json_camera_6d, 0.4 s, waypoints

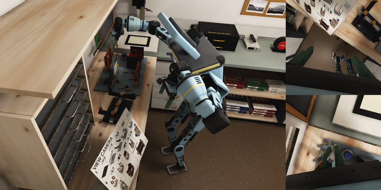R -245 -525 2006, -17 45 88, 93 -23 30, 9. L 119 22 1194, -29 74 61, -20 -67 71, 110. Base. Camera 1175, 3 -73 -68
{"right": {"position": [-0.245, -0.525, 2.006], "rotation": [-0.337, -0.865, 0.371, 0.925, -0.232, 0.300], "gripper": 0.009}, "left": {"position": [0.119, 0.022, 1.194], "rotation": [-0.936, -0.080, -0.342, -0.204, -0.670, 0.714], "gripper": 0.110}, "base": [0.000, 0.000, 0.000]}

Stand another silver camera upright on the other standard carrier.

{"right": {"position": [-0.243, -0.558, 1.924], "rotation": [-0.511, -0.785, 0.351, 0.844, -0.380, 0.378], "gripper": 0.007}, "left": {"position": [0.119, 0.022, 1.194], "rotation": [-0.936, -0.080, -0.342, -0.203, -0.670, 0.714], "gripper": 0.110}, "base": [0.000, -0.001, 0.000]}
